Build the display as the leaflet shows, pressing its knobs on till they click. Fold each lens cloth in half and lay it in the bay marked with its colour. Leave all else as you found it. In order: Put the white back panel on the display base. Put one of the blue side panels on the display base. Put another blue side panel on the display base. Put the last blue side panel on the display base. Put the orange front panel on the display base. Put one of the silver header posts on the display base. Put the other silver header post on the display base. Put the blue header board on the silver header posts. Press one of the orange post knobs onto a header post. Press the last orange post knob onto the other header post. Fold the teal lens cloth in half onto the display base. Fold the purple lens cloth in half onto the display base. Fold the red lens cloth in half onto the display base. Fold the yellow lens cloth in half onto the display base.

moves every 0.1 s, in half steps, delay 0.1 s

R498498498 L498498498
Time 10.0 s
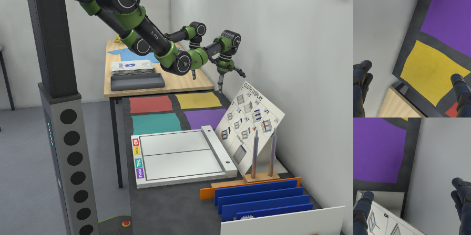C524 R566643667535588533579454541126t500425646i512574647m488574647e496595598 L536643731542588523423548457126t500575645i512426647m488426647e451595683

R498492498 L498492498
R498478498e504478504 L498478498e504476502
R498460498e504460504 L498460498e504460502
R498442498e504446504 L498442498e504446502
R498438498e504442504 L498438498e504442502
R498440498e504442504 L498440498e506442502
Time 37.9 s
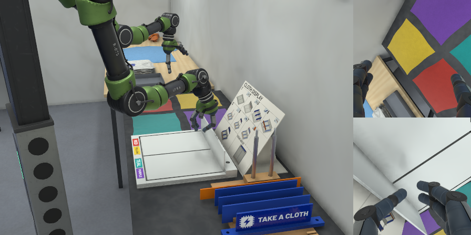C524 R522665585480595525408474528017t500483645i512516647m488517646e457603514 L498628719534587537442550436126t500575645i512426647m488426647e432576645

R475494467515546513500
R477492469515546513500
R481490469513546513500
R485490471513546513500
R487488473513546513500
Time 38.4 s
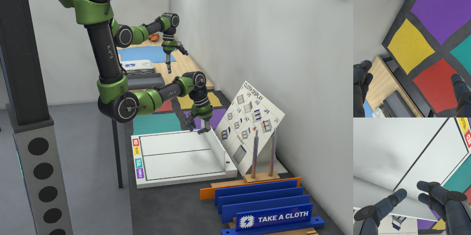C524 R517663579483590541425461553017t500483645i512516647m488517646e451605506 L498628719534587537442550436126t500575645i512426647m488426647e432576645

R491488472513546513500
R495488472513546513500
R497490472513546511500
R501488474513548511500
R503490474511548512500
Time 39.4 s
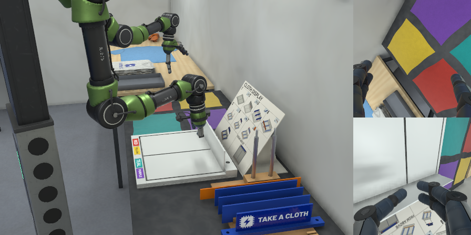C524 R519659569503579561481441578017t500483645i512516647m488517646e443606498 L498628719534587537442550436126t500575645i512426647m488426647e433576645

R525494475509548512500
R525496475509548512500
R527496473509548512500
R527498471509548514500
R529498467507548514500
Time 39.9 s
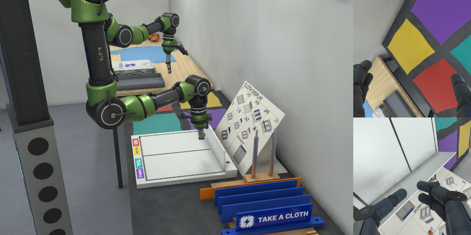C524 R524658565518576562514436575017t500483645i512516647m488517646e443606498 L498628719534587537442550436126t500575645i512426647m488426647e433576645

R529498465507548514500
R530498463507548512500
R528498461507548512500
R526498461507544512500
R519498469504532510500
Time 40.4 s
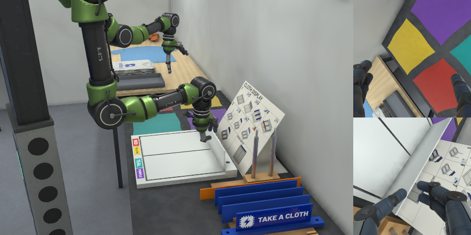C524 R531658557532576557544435562017t500483645i512516647m488517646e443606498 L498628719534587537442550436126t500575645i512426647m488426647e433576645

hold
hold
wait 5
R498498500
hold
hold
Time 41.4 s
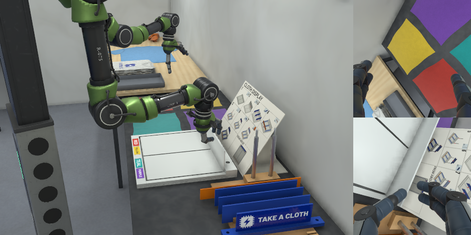C524 R533658554535576554553436556017t500483645i512516647m488517646e444606498 L498628719534587537442550436126t500575645i512426647m488426647e432576645

hold
R507500484502516504500
R517500469504532508500
R522500455507544512500
R524500451507546514500
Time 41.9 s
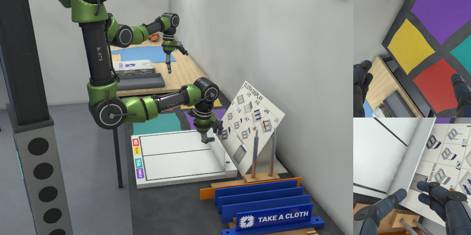C524 R534658553538576552558436551017t500483645i512516647m488517646e444606498 L498628719534587537442550436126t500575645i512426647m488426647e433576645

R522500449507548514500
R522500449507548514500
R520500447507548514500
R520500445507548514500
R518500445507548514500
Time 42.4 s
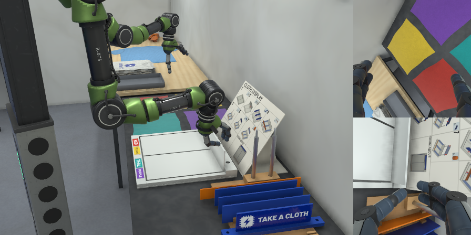C524 R539658542546578541577441525017t500483645i512516647m488517646e444606498 L498628719534587537442550436126t500575645i512426647m488426647e432576645

R518502445507548514500
R516502445507548516500
R516500445507548516500
R516500443507548514500
R516500443507548514500
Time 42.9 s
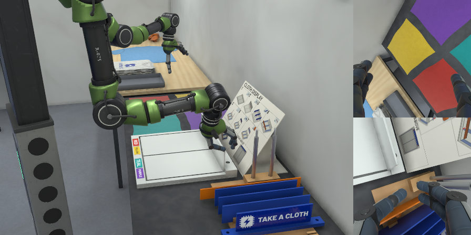C524 R543658531550582528586450494017t500483645i512516647m488517646e446606498 L498628719534587537442550436126t500575645i512426647m488426647e432576645

R516502445507548514500
R518502445507546514500
R520504445507546516500
R522506445509546516500
R524508445509546518500
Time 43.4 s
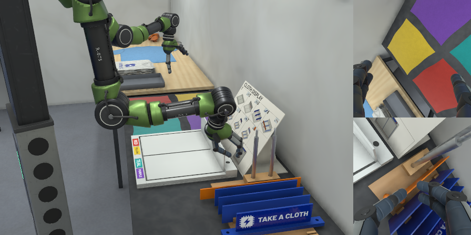C524 R547659519549586515583460462017t500483645i512516647m488517646e448605498 L498628719534587537442550436126t500575645i512426647m488426647e432576645

R526508445509546518500
R526508445509546520500
R526508445507546520500
R526508443509546522500
R526508443509544522500
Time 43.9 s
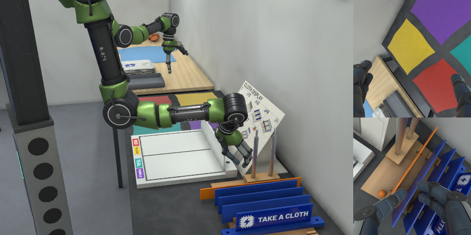C524 R552661508540591506570474434017t500483645i512516647m488517646e456605497 L499628719534587537442550436126t500575645i512426647m488426647e432576645

R526506443509544524500
R526506445509542524500
R524504443509542524500
R524504443509542526500
R522502443511542528500
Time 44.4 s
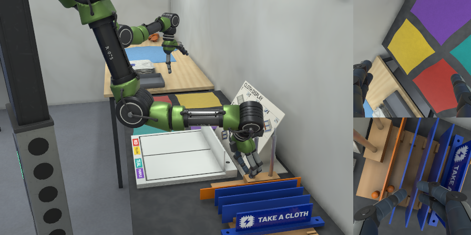C524 R558663496525597502549489414017t500483645i512516647m488517646e467602493 L499628719534587537442550436126t500575645i512426647m488426647e432576645

R522500443511540528500
R522500445511538530500
R524504449511534532500
R534522460509526528500
R543538474507518522500
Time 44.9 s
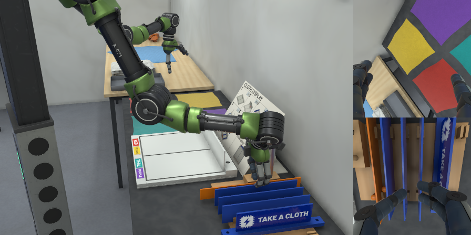C524 R562664485505600505523504403017t500483645i512516647m488517646e481596487 L499628719534587537442550436126t500575645i512426647m488426647e432576645

R539546486502508510500
R530542493500500500500
R516528497498496494500
hold
hold
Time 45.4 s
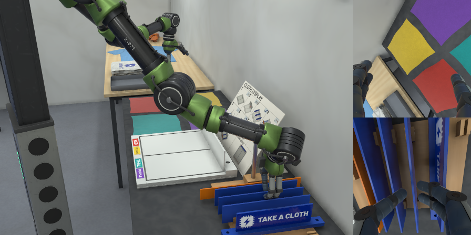C524 R570672481497600508516508402017t500483645i512516647m488517646e496587482 L499628718534587537442550436126t500575645i512426647m488426647e432576645

hold
hold
R498500500
hold
hold
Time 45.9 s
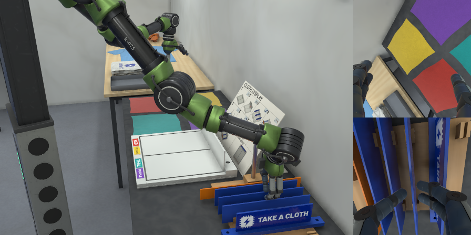C524 R570673481499600507517507402017t500483645i512516647m488517646e496587482 L499628719534587537442550436126t500575645i512426647m488426647e432576645

R498502502498500500500
R498506502496500498500
R498514504492502498500
R498522506490502498500
R498528506490500498500
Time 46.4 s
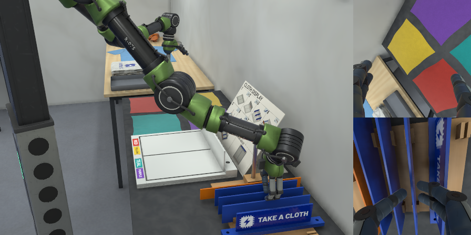C524 R571674482499600505517505402017t500483645i512516647m488517646e496587482 L499628719534587537442550436126t500575645i512426647m488426647e432576645

R498532504
R498532500496500498500
R496528500
R496522500
R496516500
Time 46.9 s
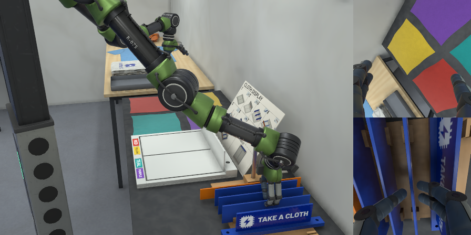C524 R571681482500600501517501401017t500483645i512516647m488517646e499585483 L499628719534587537442550436126t500575645i512426647m488426647e432576645

hold
R496504500
hold
hold
hold
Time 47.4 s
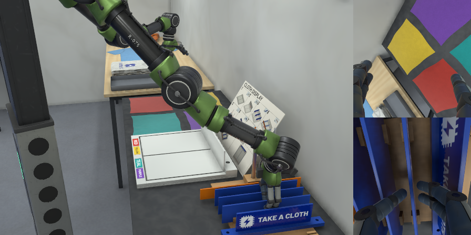C524 R571684482500600500517500401017t500483645i512516647m488517646e501583482 L499628719534587537442550436126t500575645i512426647m488426647e432576645

hold
hold
R496496502
hold
hold
R496496500
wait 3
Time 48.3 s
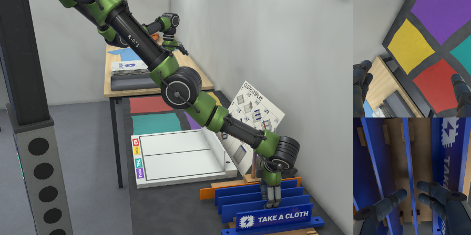C524 R570683482500600500517500401017t500483645i512516647m488517646e501583482 L499628719534587537442550436126t500575645i512426647m488426647e432576645

Rt500504500i500494500m500496500
hold
Rt500504500m500496500
Rt500504500i500494499m500495500
Rt500504500i500494499m500495500
Rt500504500i500495500
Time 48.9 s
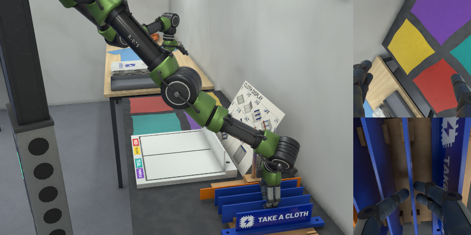C524 R570683482500600500517500401007t500487645i512510647m488513646e501583482 L499628719534587537442550436126t500575645i512426647m488426647e432576645

Rt500502500i500500501m500495500
Rt500499500i500501500m500495500
Rm500495500
Rt500509496i500491496m500495497
Rt500519491i500484493m500488494
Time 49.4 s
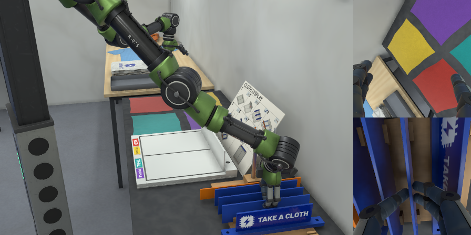C524 R570683482500600500517500401003t500488646i512509647m488508647e501583482 L499628719534587537442550436126t500575645i512426647m488426647e432576645

Rt500525486i500480490m500483490
Rt500523487i500481491
Rt500522488
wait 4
R496496502
hold
hold
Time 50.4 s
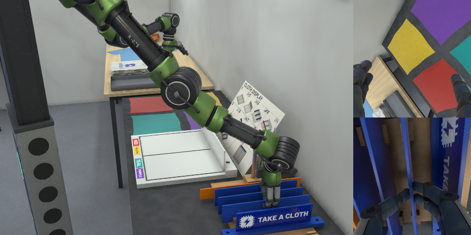C524 R570684482500600500517500401000t500491644i512507646m488507646e501583482 L499628718534587537442550436126t500575645i512426647m488426647e432576645

hold
R496478502
R496460502
R496434502
R492414500
R472402499500502500500
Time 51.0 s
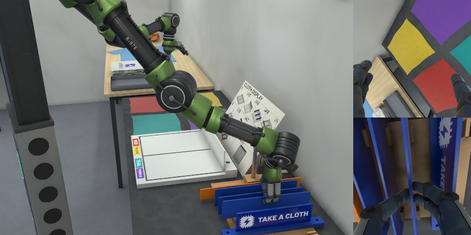C524 R570679483500600500517500401000t500491644i512507646m488507646e496587484 L499628718534587537442550436126t500575645i512426647m488426647e432576645

R446404498500504500500
R414428498500506500500
R390458497500508500500
R374482495500510502500
R368492496500512502500t500520489i500480490m500483491
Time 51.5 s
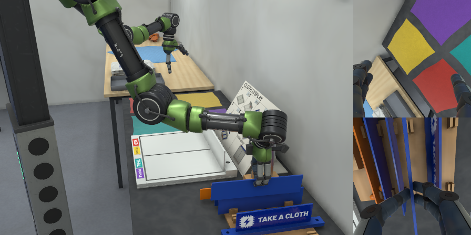C524 R559662482501600500514500401000t500491644i512507647m488507646e478598487 L499628719534587537442550436126t500575645i512426647m488426647e432576645

R368496498500512502500
R368498500500510502500
R370500510500510500500
R373500521500508500500
R380500541500508500500
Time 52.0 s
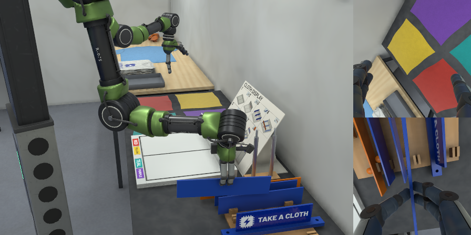C524 R532661482500600500506500400000t500491644i512507647m488507646e451605494 L499628719534587537442550436126t500575645i512426647m488426647e432576645

R391500561500506502500
R405500582
R422500595
R441500609502500500500
R455502616504498500500
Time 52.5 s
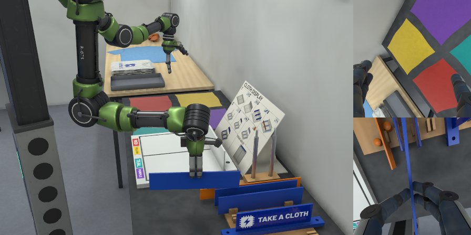C524 R510662496500600500502500400000t500491644i512507646m488507646e428604501 L498628719534587537442550436126t500575645i512426647m488426647e433576645

R465502622
R471502623504496500500
R475502625504496500500
R477502625504496500500
R477502625504496500500
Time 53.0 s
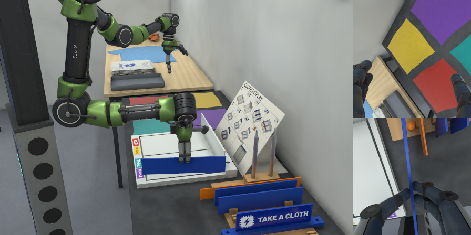C524 R503662521500600501504501400000t500491644i512507646m488507646e418602495 L498628719534587537442550436126t500575645i512426647m488426647e433576645

R477502627504496500500
R477502627504496500500
R477500627506496500500
R477500627
R477500627506496500500
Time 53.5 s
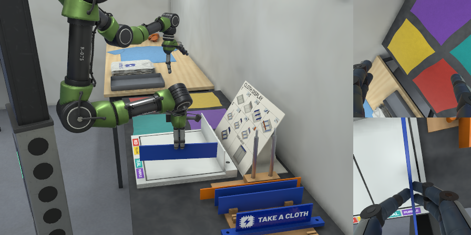C524 R498663547500600501507501400000t500491644i512507646m488507646e423603487 L498628719534587537442550436126t500575645i512426647m488426647e433576645

R477502627504496500500
R477502627504496500500
R478500629504496500500t500520490i500480489
R478500629504496502500
R478500629504496502500
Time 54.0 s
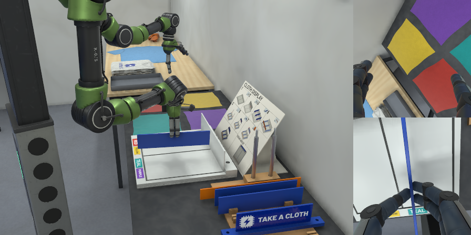C524 R494664574500600503510503401000t500491644i512507646m488507646e436605491 L498628719534587537442550436126t500575645i512426647m488426647e433576645

R477500627504496500500
R479500627504496500500
R477498627504496500500
R477500627504496500500
R477502625504496500500
